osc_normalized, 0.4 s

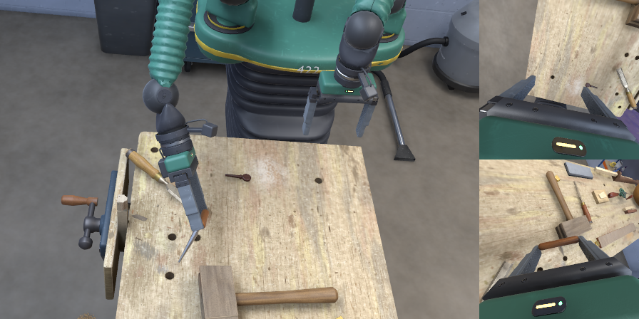R 641 -283 119, 56 33 -76, 83 -16 53, 89. L 474 8 226, 0 0 -100, 0 -100 0, 110. Camera 1463 -377 1158, -68 13 -72, 7 99 12

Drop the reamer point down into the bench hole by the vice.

[0.115, -0.128, 0.035, 0.287, 0.144, -0.335, -0.31, 0.000, 0.000, 0.000, 0.000, 0.000, 0.000, -1.00]
